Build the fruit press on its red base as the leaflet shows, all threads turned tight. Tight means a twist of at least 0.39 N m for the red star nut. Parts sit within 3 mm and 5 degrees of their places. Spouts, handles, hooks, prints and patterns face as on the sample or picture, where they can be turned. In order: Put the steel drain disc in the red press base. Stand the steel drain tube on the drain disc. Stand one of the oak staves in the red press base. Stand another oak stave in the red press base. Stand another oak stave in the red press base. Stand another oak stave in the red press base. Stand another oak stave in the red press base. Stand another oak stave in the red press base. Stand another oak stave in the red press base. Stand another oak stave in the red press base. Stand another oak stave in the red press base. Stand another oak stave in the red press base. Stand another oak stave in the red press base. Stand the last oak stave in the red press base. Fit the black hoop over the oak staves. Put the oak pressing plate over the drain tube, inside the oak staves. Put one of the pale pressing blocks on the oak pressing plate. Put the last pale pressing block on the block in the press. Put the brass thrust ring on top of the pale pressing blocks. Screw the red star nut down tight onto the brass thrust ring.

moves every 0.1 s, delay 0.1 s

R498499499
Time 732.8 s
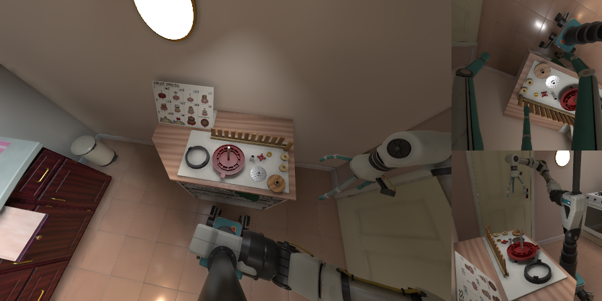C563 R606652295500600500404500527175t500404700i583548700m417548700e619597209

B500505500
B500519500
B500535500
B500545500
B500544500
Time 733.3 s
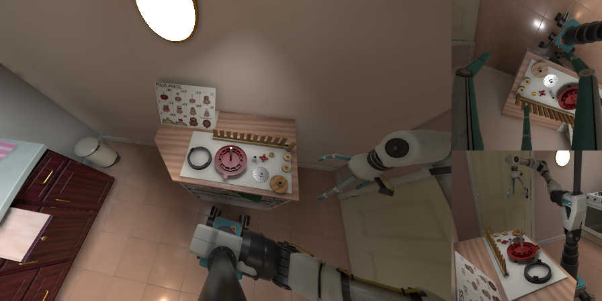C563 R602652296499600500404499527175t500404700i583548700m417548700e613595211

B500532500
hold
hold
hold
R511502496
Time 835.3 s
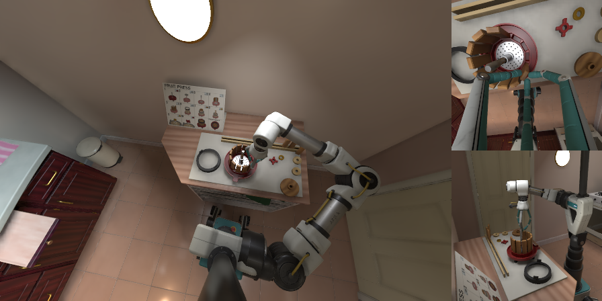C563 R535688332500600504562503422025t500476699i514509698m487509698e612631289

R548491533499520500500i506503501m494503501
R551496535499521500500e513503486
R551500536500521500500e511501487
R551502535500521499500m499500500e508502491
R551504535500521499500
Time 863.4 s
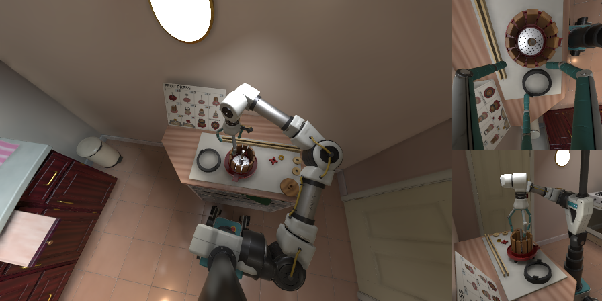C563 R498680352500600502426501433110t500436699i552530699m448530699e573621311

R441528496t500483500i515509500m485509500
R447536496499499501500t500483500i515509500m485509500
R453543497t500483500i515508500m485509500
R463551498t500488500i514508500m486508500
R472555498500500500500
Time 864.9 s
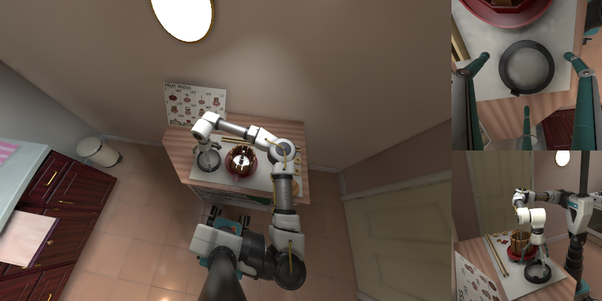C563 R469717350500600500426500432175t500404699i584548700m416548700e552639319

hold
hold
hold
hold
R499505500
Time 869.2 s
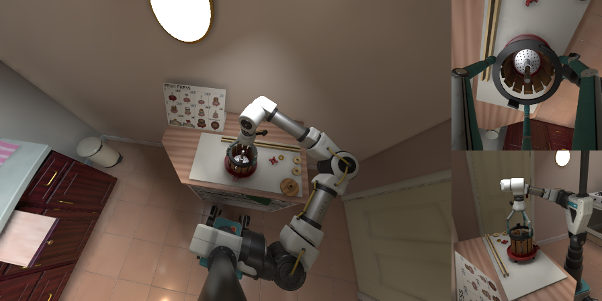C563 R520687344500600500465500406152t500419700i572542700m428542700e597630302

hold
R498499499
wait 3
R498503499500499500500
R498508499499499499500
R498513499
R499515500
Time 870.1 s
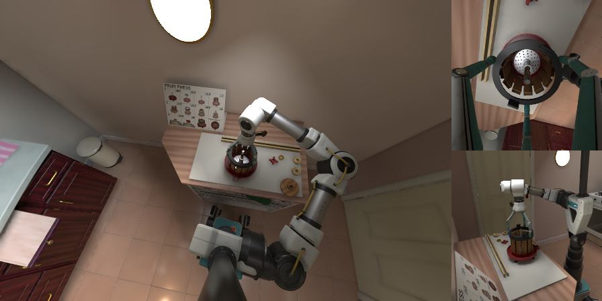C563 R520689344501600499465499406152t500419700i572542700m428542700e596631303

R499515499i467483504
R499514499
R499510499
hold
hold
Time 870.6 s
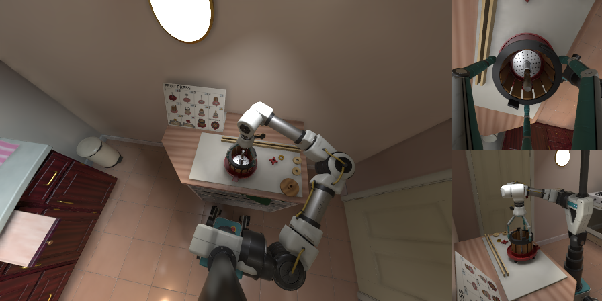C563 R520695344501600499465499406152t500419700i571543700m428542700e597634303

hold
Rt500511502i484491503m516491503
R498500499t500499500i500500501m500500501
Ri501500500m499500500
R498498499t500498500i501501500m499500500
R499490499t500498500i501501500m499501500
R499480499t500505501i497497501m504497501
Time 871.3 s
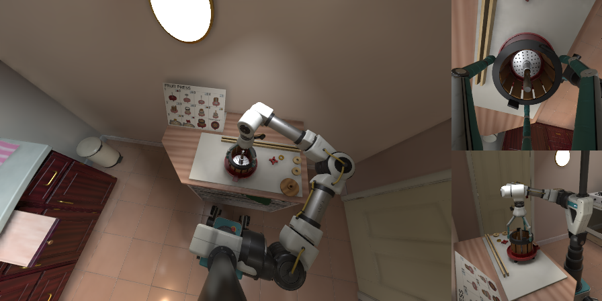C563 R520695344501600499465499406158t500416699i574544700m425544700e597634303

R502468498t500515502i485490503m517490503
R507463495t500524503i473483504m529483504
R524470487500499500500t500498499i504502498m497501499
R541481478t500495498i509505497m492504497e536495470
R554497471t500498497i508505496m492504496
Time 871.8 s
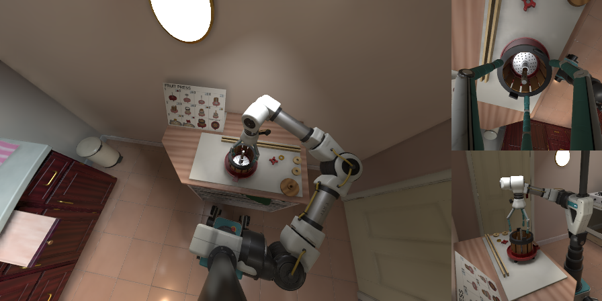C563 R528683341501600499466500406138t500426700i566538701m435537701e603629297

R558508469500499500500t500509499i495497498m505497498
R558517469t500512500i492495499m509495500
R557521470t500513500i490494500m511494500
R556522470500499500500t500512500i489494500m511494500
R555523470t500512500i489494500m510494500
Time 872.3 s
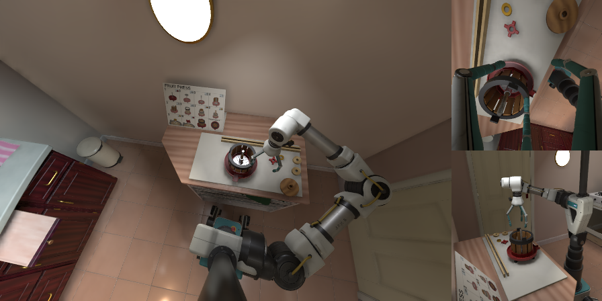C563 R552689328500600500467500406107t500444699i554531700m447530699e623636278

R554524470t500512500i490494500m510494500
R554525471500499499500t500512500i490494500m510494500e532519439
R554527471t500512500i490494500m510494500
R553529471t500512500i490494500m510494500
R551532472500499500500t500512500i490494500m510494500
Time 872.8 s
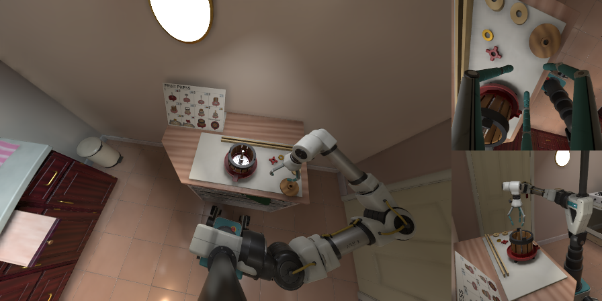C563 R576701316500600500468500405070t500463699i539522699m463521700e636644253

R548535475500499500500t500505500i490494500m510494500
R539537479t500504500i490494500m504498500
R530537483t500509498i490494498m511494498
R517531490t500501500i499499500m502499500
R508523494t500501500i497499500m503498500
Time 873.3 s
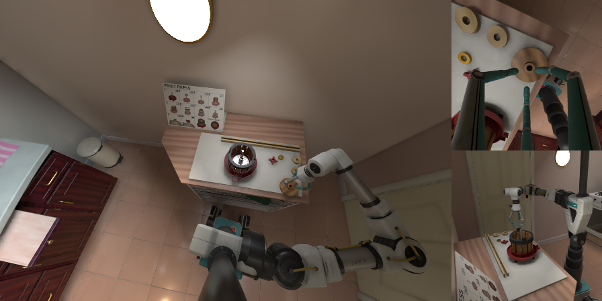C563 R592716308499600500469500405041t500475698i525514698m476514699e639652233

R502512498t500496501i501501501m499501501
hold
hold
Rt500499500
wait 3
R498505499
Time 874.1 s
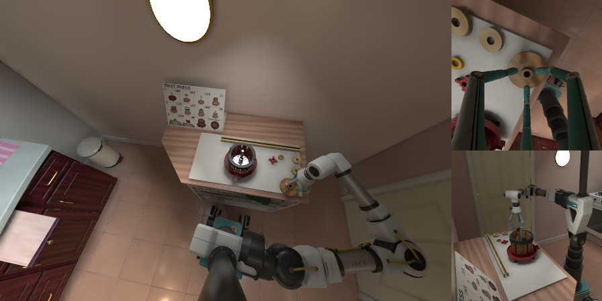C563 R593720308500600500469500405046t500471699i525515699m475515699e640653232

R497512499500499500500
R497516499
R497515499t500502500i498499500m502498500
R498511500t500508500i493496500m507496500
R498507499t500511500i490494500m510494500
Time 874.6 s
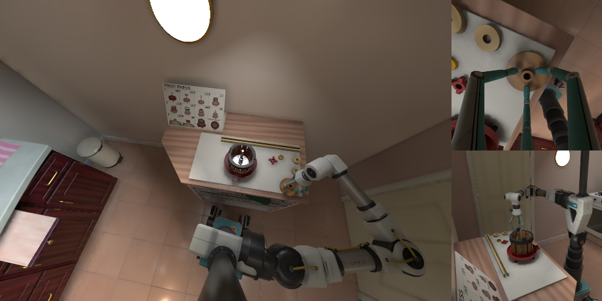C563 R593726308500600500470500405040t500473699i523514699m477513699e640654232

Rt500511500i490494500m510494500
Rt500501500i499499500m502499500
Rt500504498i494497497m507496497
Rt500510496i486493494m514492494
R499499500t500514495i481490493m518489493
Rm518490493
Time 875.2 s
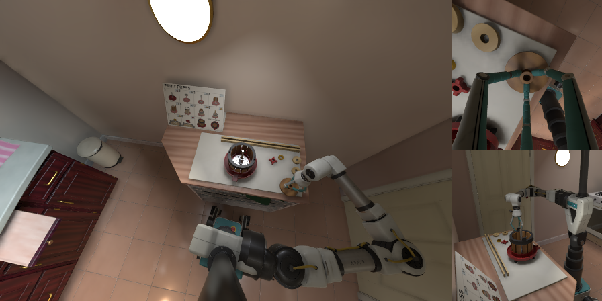C563 R593727307500600500470500405025t500482698i517509699m483510699e640655232

hold
R498497500i483491494
R498489499
R497477500m518489493
R492461503e499489507
R484449507e498485517
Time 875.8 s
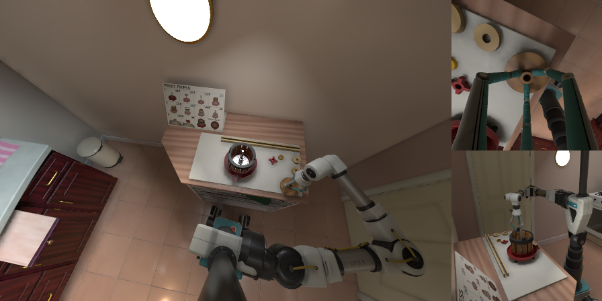C563 R593722308500600500470500405025t500482698i517509699m483510699e640653233

R474443512e495479530
R465444516
R458448520
R453453522
R449458525
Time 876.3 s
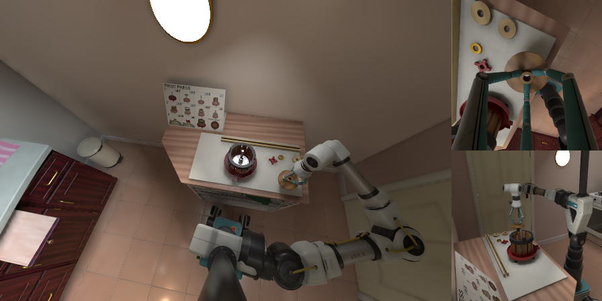C563 R580700314500600500470500405025t500482698i517509699m483510699e636644251

R447461526
R445464526t500511497i482492494
R445465526e470475550
R444467526e466471547
R444467527e464464540
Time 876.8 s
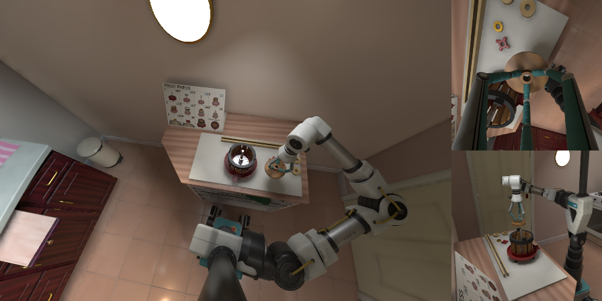C563 R558684325500600500470500405025t500482698i516510699m483509699e623633275

R444467527500500500500e460464538
R443469527
R443473528
R442478528
R447489526
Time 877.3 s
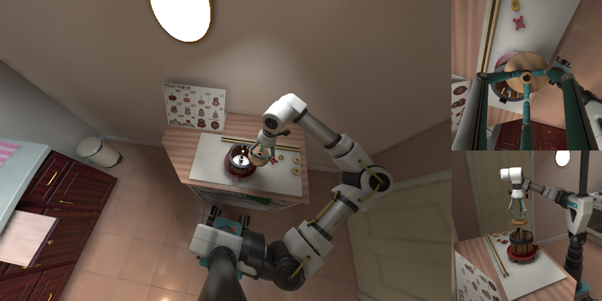C563 R534671337500600499470499405025t500482698i516509699m483509699e604620292

R455500521
R470510514
R484513507i483492494m519490492
R494510502
hold
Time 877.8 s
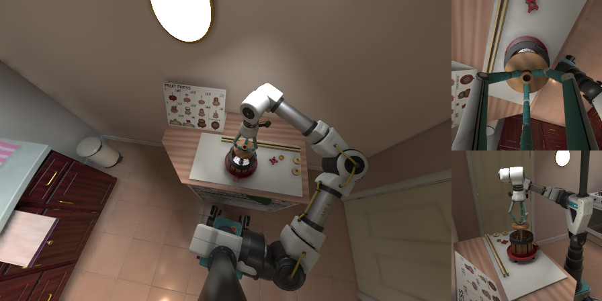C563 R520673344500600499470499405025t500482698i516510699m483509699e594620300

hold
hold
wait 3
R499503498500500501500
R500507497
R500511497
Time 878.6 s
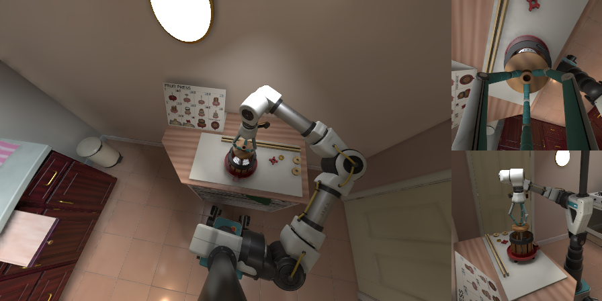C563 R520674344499600500470500405025t500482698i516510699m483509699e595621300

R500513498
R499518499
R498523499
R499531499
R499536499
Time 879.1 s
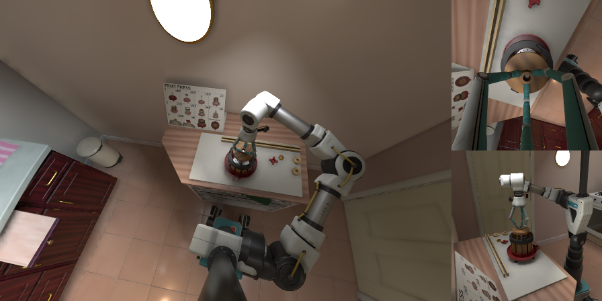C563 R520682344499600500470499405025t500482698i516510699m483509699e597625300

R499536499e507516501
R499531499
R498523499
R498517499
R499509500
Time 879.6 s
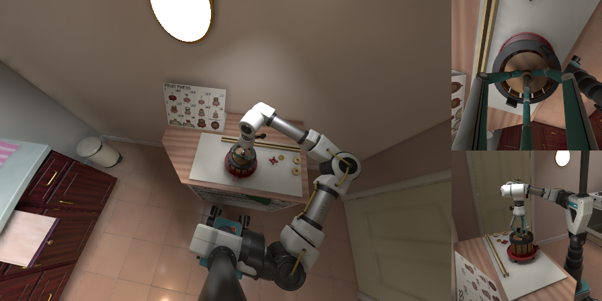C563 R520696344499600500470499405025t500482698i516510699m483509699e598631301

R499504499
hold
hold
hold
Rt500508498i487494496m515493495
Rt500503500i496498499m505498499
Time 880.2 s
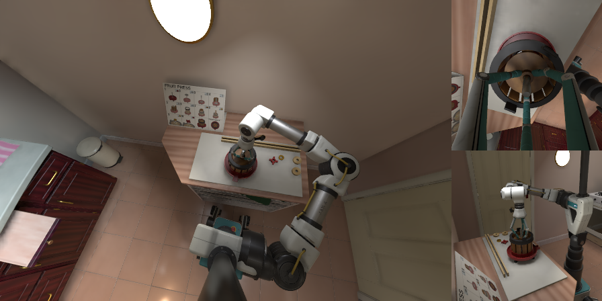C563 R520698344499600500470499405025t500482698i516510699m483509699e599631301

R499500499t500499500i501500500m499500500
R499498500t500499500i501501500m499500500
R499490500t500498500i501501500m499501500
R498480500t500498500i502501500m498501500
R498469499t500495500i504503500m495503500
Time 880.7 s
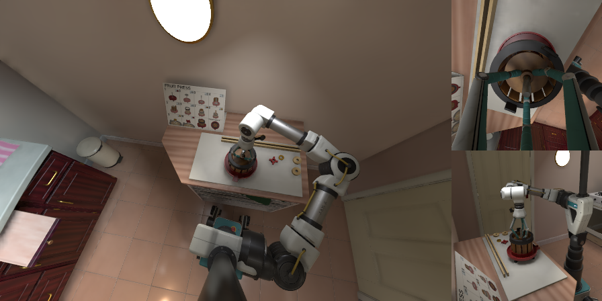C563 R520697344499600500470499405030t500480699i518511699m481511699e598630301

R498464499t500494500i505503500
R499460499
R501460498t500497500i503501500m498501500
R514464497500497500500t500493500i507503500m494504500
R529472495500494500500t500487501i511506500m490506500
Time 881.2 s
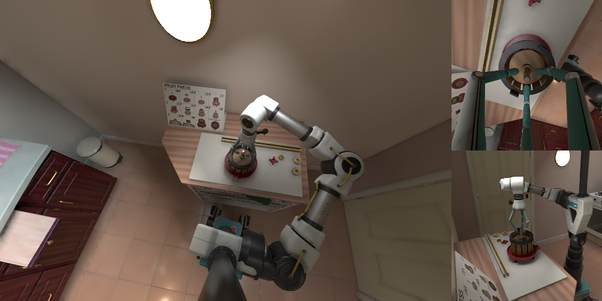C563 R521681344499600500470499405043t500472699i524514699m476514699e597623299

R547489493500491500500i510506500m490506500
R557506491500490500500
R561521490500489500500t500498500
R561528491500489499500e542522465
R559531491500489499500
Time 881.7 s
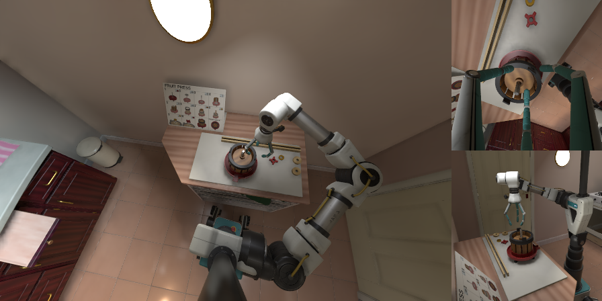C563 R542681341498600500483500401068t500460700i535520699m465520699e614629287

R558532491500489499500
R557534490500490499500
R557534491500490499500
R557534491500490499500
R557534491500489499500
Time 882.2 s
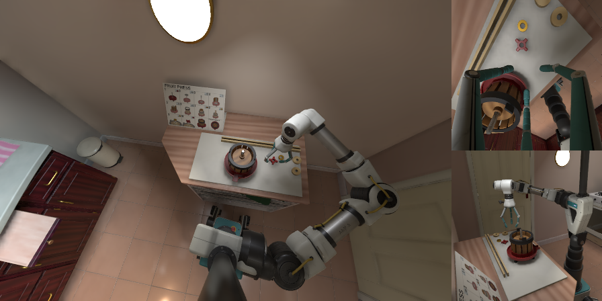C563 R567696338499600500499500400068t500460700i535520699m465520699e627639271

R558534491500489499500
R558535491500489499500e519518461
R557535491501490500500e516515462
R555535491500490500500
R549533492501491500500
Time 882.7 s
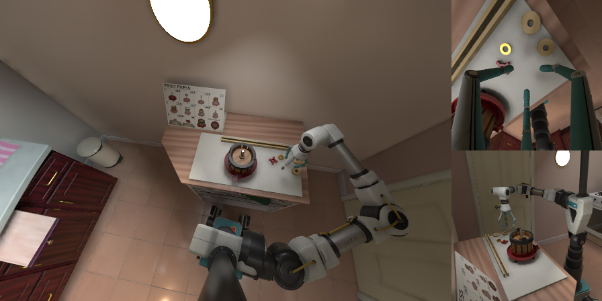C563 R593711334499600500515500401068t500460700i535520699m465520699e635647255

R541530493500492499500
R529524495
R517517497
R508510498
hold
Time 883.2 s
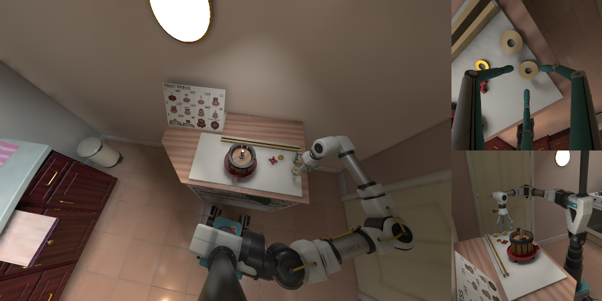C563 R607723332499600499524500403068t500460700i535520699m465520699e637651249

hold
hold
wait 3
R498504501501499500500
R498511501
R498515501
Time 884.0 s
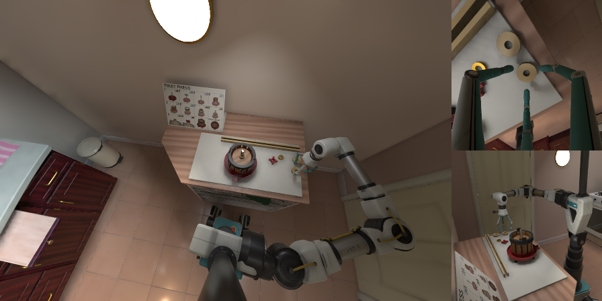C563 R608724333500600500524500403068t500460700i535520699m465520699e637652249

R499515500t500503500i498499500m502499500
R499510500t500509500i493496500m507496500
R499507499t500512500i490494500m510494500
Rt500512500i490494500m510494500
Rt500512500i490494500m510494500
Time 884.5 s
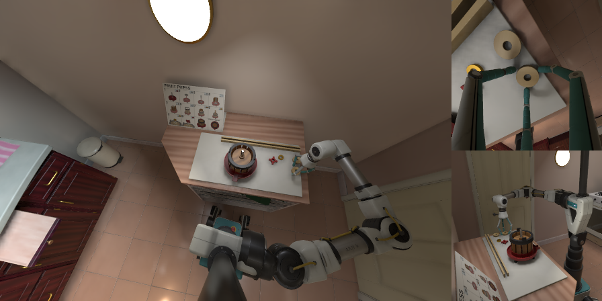C563 R608730333500600500524500403050t500470700i528516699m472516700e637653249

Rt500502499i498499499m503498499
Rt500506497i492495497m509494497
Rt500511496i485491495m515491495
Rt500513496i484490495m516490495
Ri485491496
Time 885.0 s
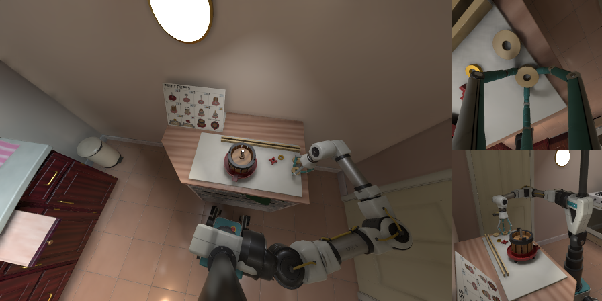C563 R608730333500600500524500403046t500472699i526515699m474515699e637653249

R498497500t500512497
R495489500i485490496
R490480501
R476469502
R462462504
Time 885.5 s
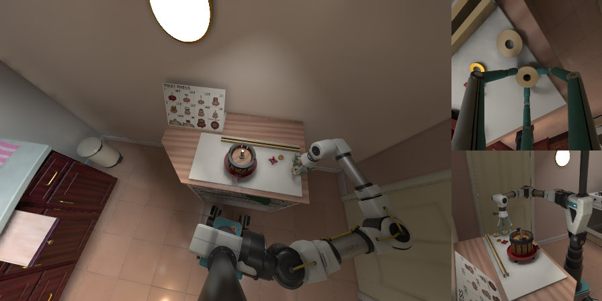C563 R605725333500600500524500403046t500472699i526515699m474515699e637652250

R451458506e492485525
R445457507e490482528
R443458507
R442459507
R442460507
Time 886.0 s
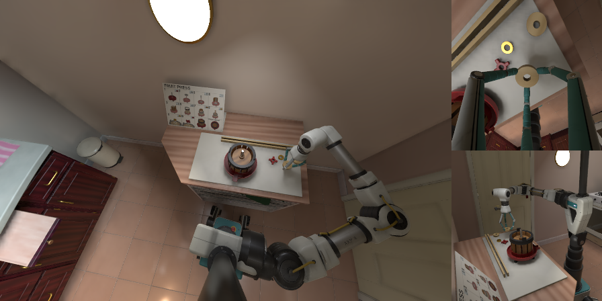C563 R583708336500600500524500403046t500472699i526515699m474515699e632645263

R442460507
R441460506
R441460507e475477536
R441461507e471474535
R441461507
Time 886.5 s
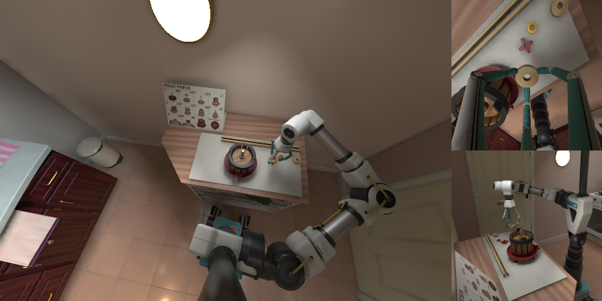C563 R558691340500600500524500403046t500472699i526515699m474515699e621635279

R441462507
R441463507
R439465507
R439470507
R442480506i486489496
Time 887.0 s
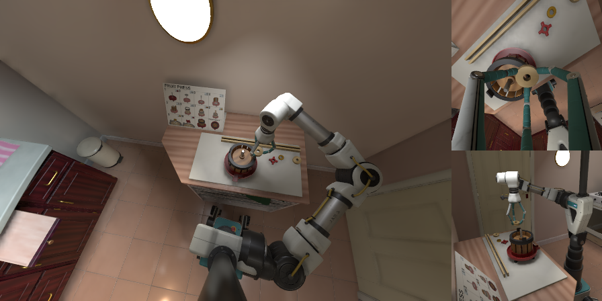C563 R533676343500600500524500403046t500472699i526515699m474515699e604624294

R450492505
R466504503
R481511502
R493510500
hold
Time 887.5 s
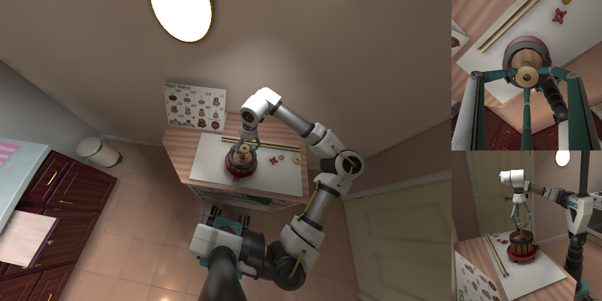C563 R520677344500600500524500403046t500472699i526515699m474515699e595623301

hold
hold
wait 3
R499503499500500499500
R498508499
R498512499500500498500
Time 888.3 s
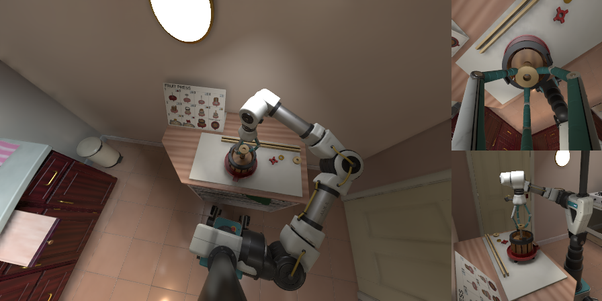C563 R520678344500600500524500403046t500472699i526515699m474515699e595624301

R498514499
R499518499
R499523499
R499526500t500511498i485490496m514489496e506511500
R499526500
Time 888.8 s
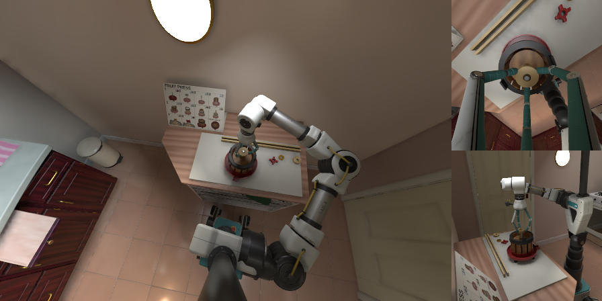C563 R520687344501600500524500403046t500472699i526515699m474515699e596628302

R499522500501500500500
R499517499
R499510499
hold
hold
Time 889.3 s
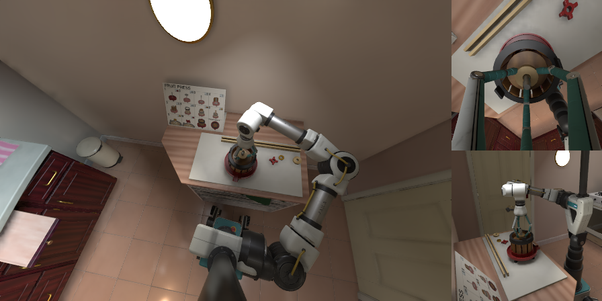C563 R520694344501600501524501403046t500471699i525515699m474514699e597630302

hold
Rt500509498i490492497m512493497
R499500500t500503499i497497499m504498499
Rt500499500i501500500m499500500
R499498500t500499500i501501500m499500500
R499490499t500498500i501501500m498500500
R498480499t500498500i502501500m498501500
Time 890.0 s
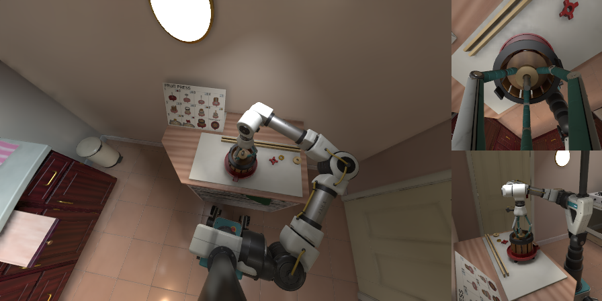C563 R520694344501600501524501403050t500470699i527516699m472516699e597630302

R498469499t500494500i505502500m496503500
R499463499t500497500i503501500m498502500
R504460499t500493500i506503500m495504500
R512462500500499500500
R531474502
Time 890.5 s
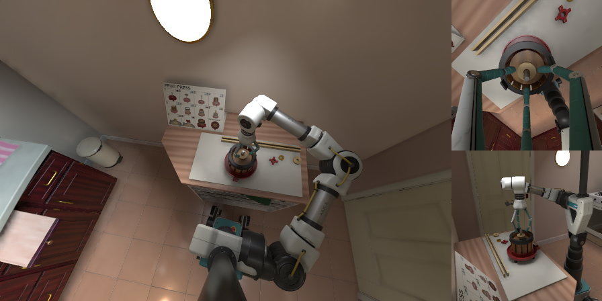C563 R521680344501600501524501403062t500463699i532519699m467519699e596623300

R549490503499498500500
R561507504
R564517504500498500500
R563524503500498500500
R561527503500498500500e536519469
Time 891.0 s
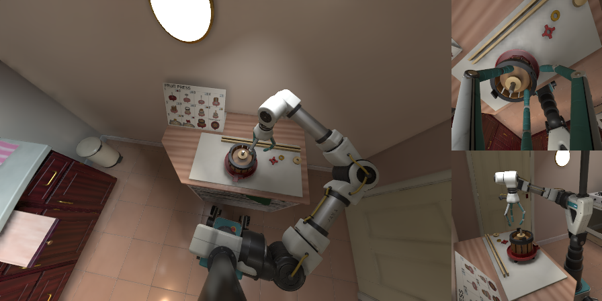C563 R543680346501600501527500404067t500460699i534520699m465520699e611629289

R560529503e532519470
R560529504500498499500
R560530504500498499500
R560530504500498500500
R559530504500498500500
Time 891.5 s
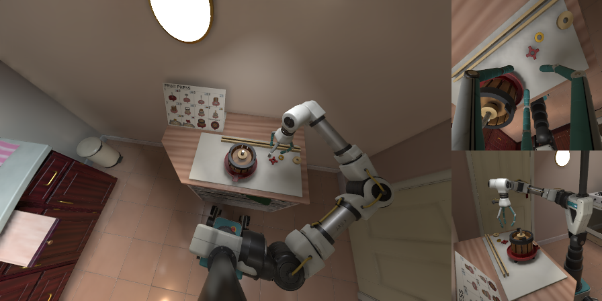C563 R569693348500600500530500405067t500460699i534520699m465520699e623637277

R559530504500498500500
R559531503
R559533503500498499500
R558534503
R555535503500498500500e509515485
